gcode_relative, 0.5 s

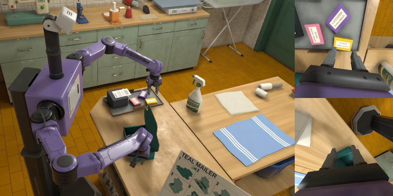R 481 -223 1036, -6 23 -97, -100 2 7, 46. L 529 445 954, 1 1 -100, 93 38 2, 46. Base. Camera 495 -1104 2111, 0 79 -62, 99 7 9

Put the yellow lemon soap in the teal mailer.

T2 G91 G1 X-1.9 Y0.1 Z-30.9 A-0.5 B0.2 C0.4 S92.6
